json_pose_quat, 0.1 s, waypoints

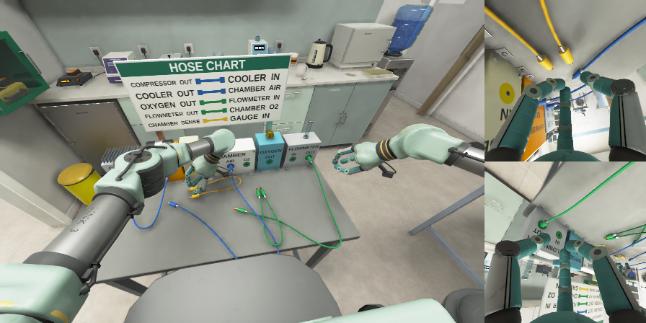R 497 -434 1027, 51 29 -81, -34 93 12, 18, tips 0 -34 146, 8 4 147, -7 4 147. L 565 119 922, -10 59 -80, -94 -33 -13, 18, tips 0 34 147, 7 -4 147, -7 -4 147. Base. Camera 107 -16 1484, 70 -11 -71, -15 -99 0
{"right": {"position": [0.497, -0.434, 1.027], "rotation": [0.291, -0.148, 0.939, 0.111], "gripper": 0.018, "thumb": [0.000, -0.034, 0.146], "index": [0.008, 0.004, 0.147], "middle": [-0.007, 0.004, 0.147]}, "left": {"position": [0.565, 0.119, 0.922], "rotation": [0.228, -0.786, 0.532, 0.217], "gripper": 0.018, "thumb": [0.000, 0.034, 0.147], "index": [0.007, -0.004, 0.147], "middle": [-0.007, -0.004, 0.147]}, "base": [0.000, 0.000, 0.000]}

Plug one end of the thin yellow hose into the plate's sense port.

{"right": {"thumb": [0.000, -0.035, 0.147], "index": [0.007, 0.004, 0.146], "middle": [-0.007, 0.004, 0.146]}, "left": {"position": [0.566, 0.113, 0.889], "rotation": [0.226, -0.784, 0.535, 0.217], "thumb": [0.000, 0.034, 0.146]}, "base": [0.000, 0.000, -0.001]}
